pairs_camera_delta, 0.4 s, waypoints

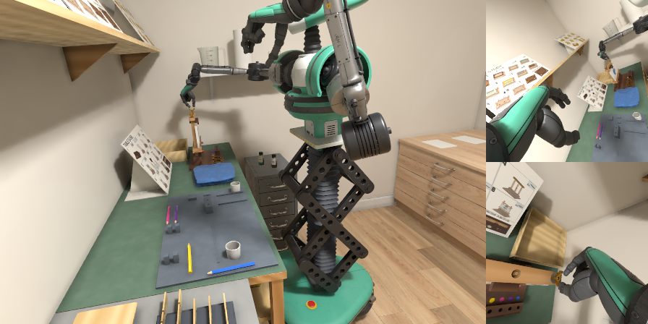R -308 -337 1661, 25 77 58, -94 6 33, 6, tips 15 32 124, 15 62 125, 6 44 75, -10 40 66, -21 39 60. L 41 -272 707, -30 73 62, 67 62 -41, 57, tips 15 -11 124, 23 -83 126, 6 -82 126, -10 -40 66, -21 -39 59. Base. Camera 1315, -8 -94 -34

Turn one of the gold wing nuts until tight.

R: position x=+4 y=+1 z=-1 rotation rx=+7.9 ry=-46.2 rz=-15.3 grip=-1 thumb thumb_x=+0 thumb_y=+0 thumb_z=+0 index index_x=+0 index_y=+0 index_z=+1 middle middle_x=+0 middle_y=+0 middle_z=+0 ring ring_x=-1 ring_y=+0 ring_z=+0 little little_x=+0 little_y=+0 little_z=+0 | L: position x=+1 y=-1 z=+0 thumb thumb_x=+0 thumb_y=-1 thumb_z=+0 ring ring_x=+0 ring_y=+0 ring_z=+0 little little_x=+0 little_y=+0 little_z=+0 | base forward=+0 left=+0 turn_left=+0.0
